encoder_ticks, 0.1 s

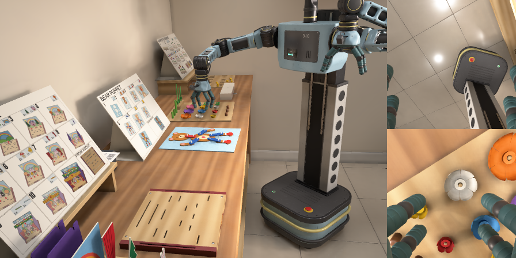R joints 71 54 -78 91 -102 86 -68, 512 -283 851, 2 0 -100, 25 -97 1, 54, tips 19 -33 131, 19 37 131, -19 37 131, -19 -36 131. L joints 117 86 -86 121 -71 115 -36, 342 355 1086, 0 0 -100, 25 -97 0, 112, tips 19 66 131, 19 -66 131, -19 -66 131, -19 66 131. Torso joints 660. Base. Camera 1450 981 1343, -53 -77 -37, -81 59 -7
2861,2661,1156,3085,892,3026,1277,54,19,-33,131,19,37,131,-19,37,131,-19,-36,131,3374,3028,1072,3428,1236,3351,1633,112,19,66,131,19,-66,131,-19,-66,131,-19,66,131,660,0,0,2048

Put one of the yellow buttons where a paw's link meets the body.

2818,2864,1168,3246,923,3000,1314,33,19,-21,131,19,25,131,-19,25,131,-19,-24,131,3374,3027,1072,3428,1235,3352,1633,112,19,66,131,19,-66,131,-19,-66,131,-19,66,131,660,0,0,2048
